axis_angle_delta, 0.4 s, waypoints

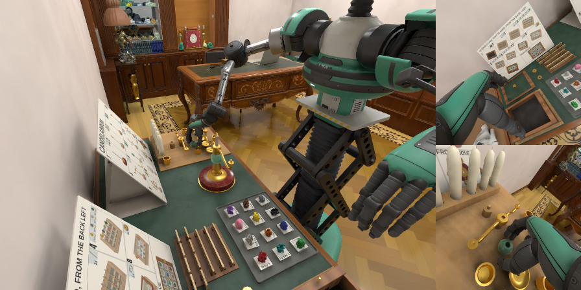R 475 -312 29, 16 5 -99, 32 -95 1, 45, tips 15 17 124, 24 77 125, 6 77 125, -10 41 66, -21 39 60. L 395 430 315, 0 1 -100, -100 0 0, 96, tips 15 12 123, 21 -106 124, 4 -106 125, -13 -107 122, -28 -104 102. Base. Camera 734 544 579, -34 -77 -53, -91 41 0

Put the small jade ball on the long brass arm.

right position: 0.0 0.0 0.0; gripper: 2.3; thumb: 0.0 1.3 0.0; index: 0.0 -1.3 0.0; middle: 0.0 -1.3 0.0; ring: 0.0 0.0 0.0; little: 0.1 0.0 -0.1
left position: 0.0 0.0 0.0
base: 0.0 0.0 0.0
